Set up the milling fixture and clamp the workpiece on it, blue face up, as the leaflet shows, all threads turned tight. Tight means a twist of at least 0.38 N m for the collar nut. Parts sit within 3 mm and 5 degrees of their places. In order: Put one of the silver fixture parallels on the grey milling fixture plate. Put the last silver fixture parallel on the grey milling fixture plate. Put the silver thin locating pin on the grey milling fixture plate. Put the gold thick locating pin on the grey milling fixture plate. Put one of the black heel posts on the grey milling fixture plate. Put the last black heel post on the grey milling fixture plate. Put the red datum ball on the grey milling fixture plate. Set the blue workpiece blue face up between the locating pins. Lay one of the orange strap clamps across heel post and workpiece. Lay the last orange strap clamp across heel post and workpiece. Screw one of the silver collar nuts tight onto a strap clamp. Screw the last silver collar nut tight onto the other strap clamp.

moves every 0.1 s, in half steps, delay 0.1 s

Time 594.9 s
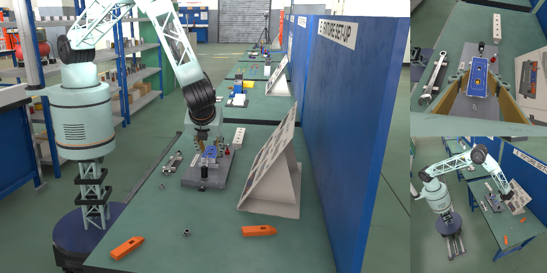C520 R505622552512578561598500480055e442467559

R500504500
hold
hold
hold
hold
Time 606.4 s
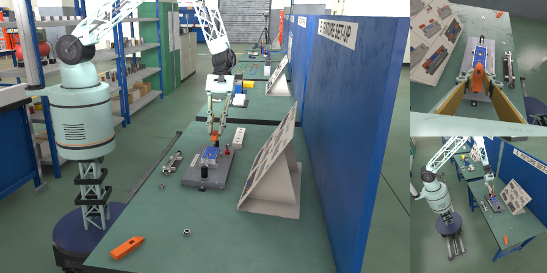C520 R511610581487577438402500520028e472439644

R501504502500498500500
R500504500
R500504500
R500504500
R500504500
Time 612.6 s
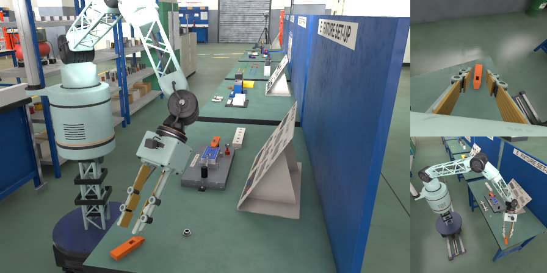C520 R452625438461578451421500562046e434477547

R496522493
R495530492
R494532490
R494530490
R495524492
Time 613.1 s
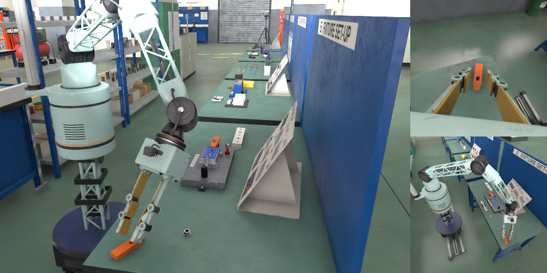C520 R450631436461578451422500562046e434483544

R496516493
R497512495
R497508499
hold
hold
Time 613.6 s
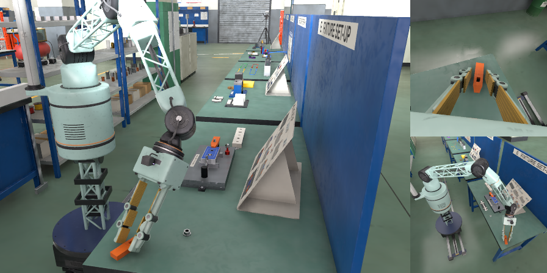C520 R449635434461578451421500562046e434485543

hold
R500500500500500500477
hold
hold
hold
hold
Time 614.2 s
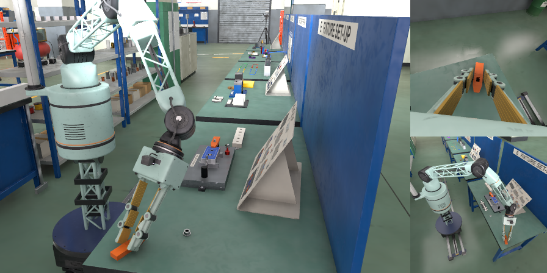C520 R449635434461578450421500562028e434485543

hold
R502492499500500500494
R502478499
R501456502500498500500
R502436506500496500500
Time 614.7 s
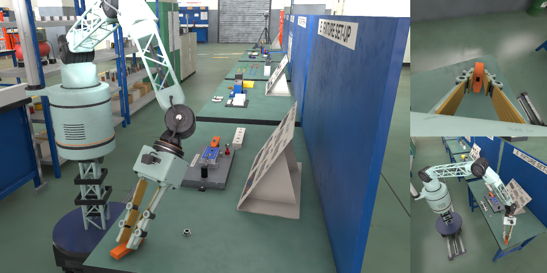C520 R450632434461578450421500561028e433481545

R507422515500494500500
R515412526501492502500
R524414544501490502500
R533426562503490501500
R540446577502492503500
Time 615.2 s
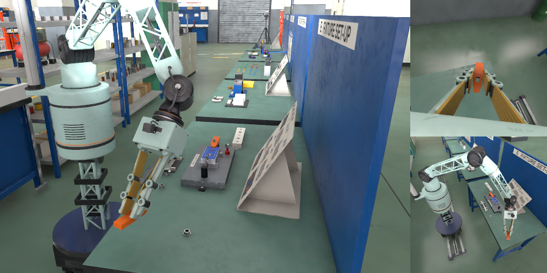C520 R454610442467577446416502554028e432459555

R546464587502492503500
R549482592502492503500
R551492594503490501500
R551500594503490501500
R549500595503490501500
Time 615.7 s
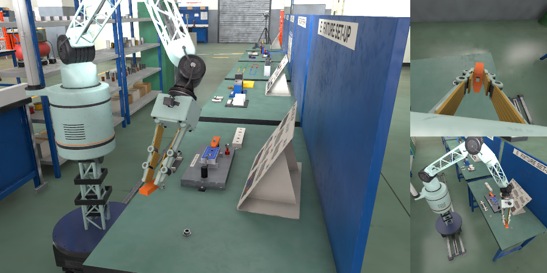C520 R467603466472577442410501545028e439447571

R549500595503492501500
R549500595503492501500
R551500594504490502500
R551502594504490502500
R549502595503490501500
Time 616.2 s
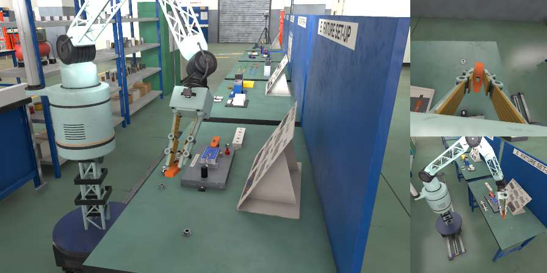C520 R480603492478577440406500535028e448441587

R549500595503490501500
R549500595503490501500
R549504592503490501500
R546506587503490501500
R542506580503492501500
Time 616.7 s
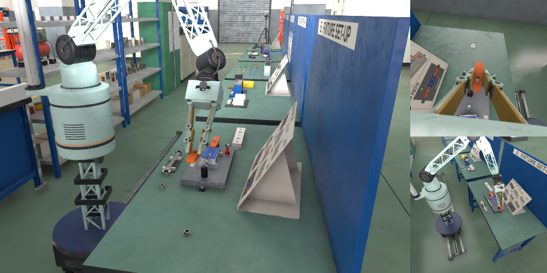C520 R493604516484577438403500526028e454438600

R535512566502492499500
R526520548
R516526528
R506526510503498501500
R501518502
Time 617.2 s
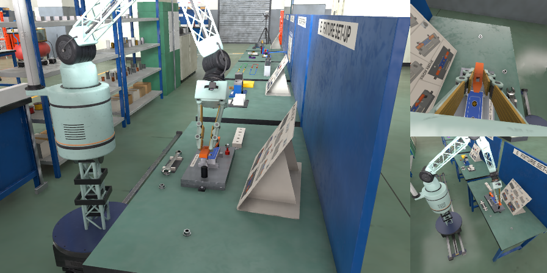C520 R501609532487577438402500521028e461440610

hold
hold
hold
R500500500
hold
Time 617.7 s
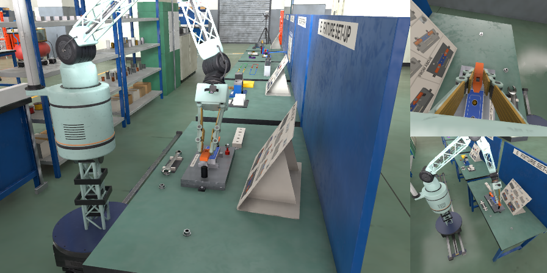C520 R501610532488578439402500520028e461440609

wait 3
R501498502498500501500
R501500502
R501504502
R498504501
R498504501
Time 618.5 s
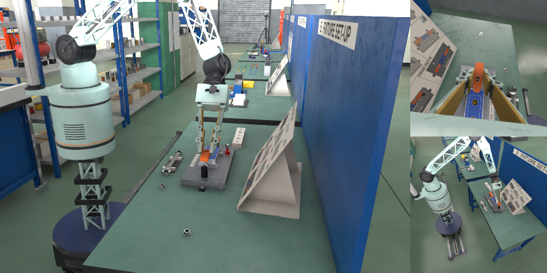C520 R501611532487578438402500520028e462441609

hold
R500504500
R500508500
R500512500
R501514502
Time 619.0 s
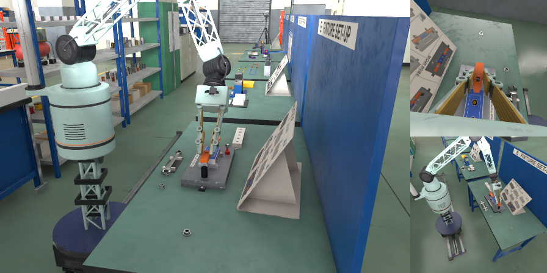C520 R501613532487578438402500520028e463443609

R501514502
R500514500
R500514500
R500510500
R500508500
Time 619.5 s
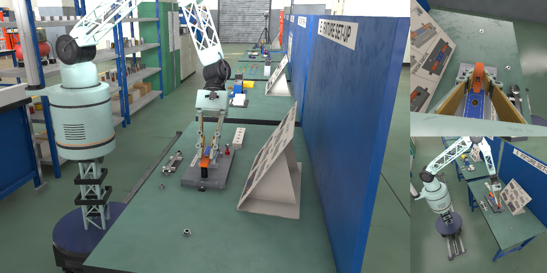C520 R501617532487577438402500520028e465446608

hold
hold
hold
hold
R498502501500500500510
R498502501500500500508
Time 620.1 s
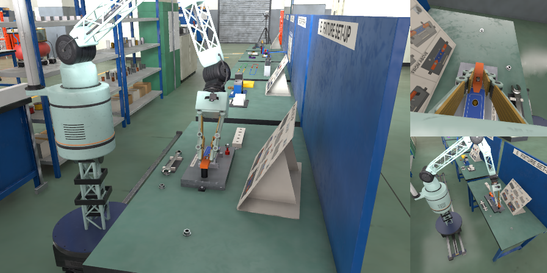C520 R501618532487577438402500520028e465446608

hold
hold
R501492502
R502474506
R498458508503502498500
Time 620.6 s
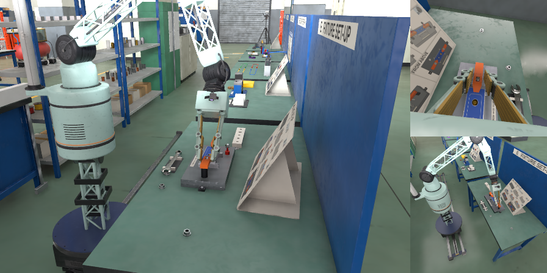C520 R501616533487577438402500520036e464445609

R491446504509504496500
R471452492517510496500
R444470476526514495500
R425488465533516493500
R415496460536518489500
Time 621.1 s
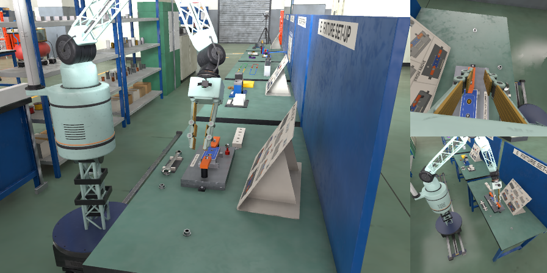C520 R490606529486587453404500529036e449432602

R417498460535518487500
R420504461533518488500
R423512461533518488500
R425526465532516487500
R435538468531516485500
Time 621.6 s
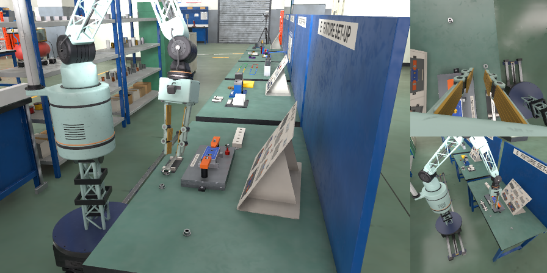C520 R471607520491597480410500543036e433427586

R452548476527514487500
R469550484521512489500
R483548492513508491500
R491540497508504495500
R497532499
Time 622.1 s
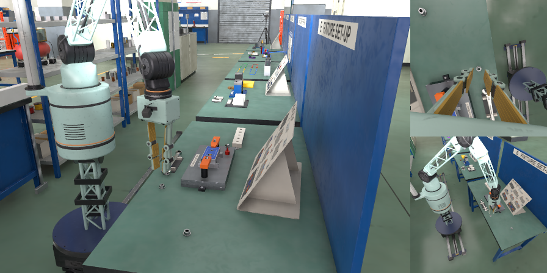C520 R461621516500600500415500552036e422437566

R500524500
R500512500
hold
hold
hold
R500512500
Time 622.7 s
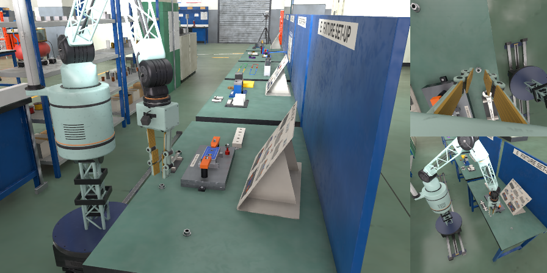C520 R461624515500600500415500552036e423439565

R500524500
R502532499
R502532499
R500532500
R498528501
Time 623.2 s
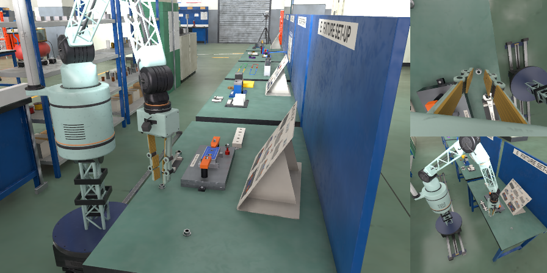C520 R461630515500600500415500552036e425444562

R500520500
R500514500
hold
hold
hold
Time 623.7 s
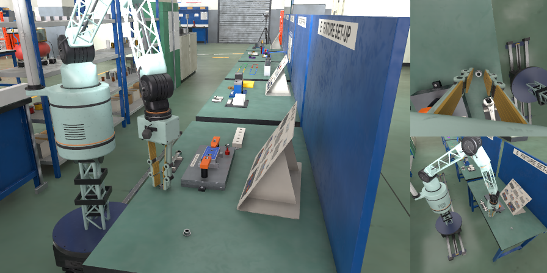C520 R461636515500600500415500552036e427447560

R500500500500500500473
hold
hold
hold
hold
hold
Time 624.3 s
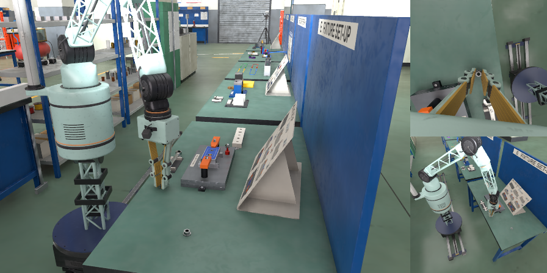C520 R461635515500600500415500552017e427447560

hold
hold
R500492500
R500478500
R501458502500494500500
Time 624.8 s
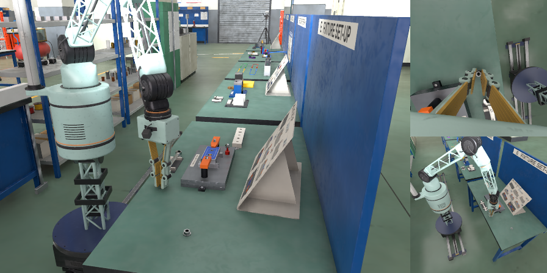C520 R461634515500600500415500552016e426446561

R504442502500484500500
R509426511501476502500
R517418522501470502500
R530418535501464502500
R541430550501464502500
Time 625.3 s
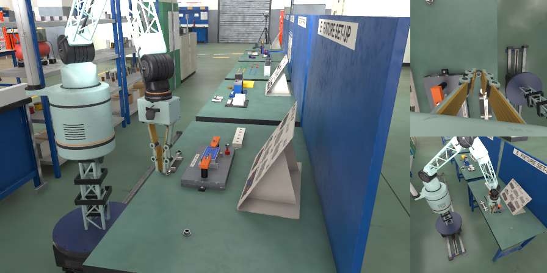C520 R464615519501600499406501533016e423431572

R551448560501464502500
R557464570503462501500
R560480575503462501500
R563492576503464501500
R561498577504464500500
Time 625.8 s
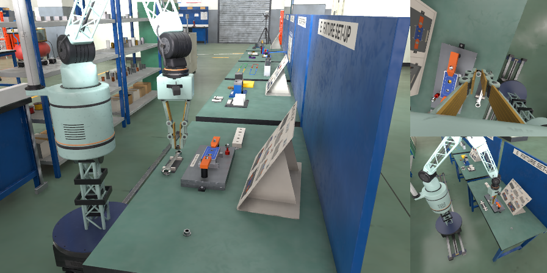C520 R479604537499600499400499498016e430424588

R561500577503464498500
R561500577503464498500
R562500579502464499500
R563502576502464499500
R562504574503464498500
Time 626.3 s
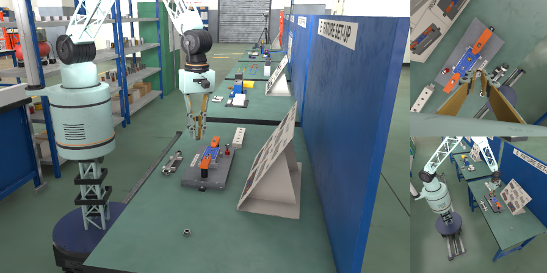C520 R494604556499600499406499466016e439424599

R556506569503468498500
R549508561503472498500
R537512547502478496500
R527518530502486496500
R515522516503492498500
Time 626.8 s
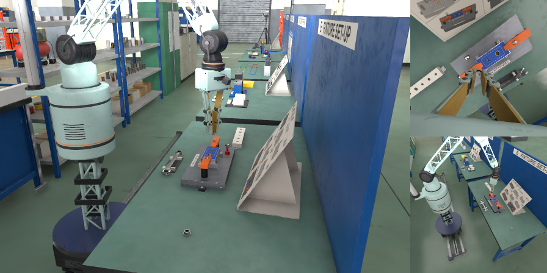C520 R509607575499600499420499440016e450427610

R506524506502498499500
R500518500
R497508499
hold
hold
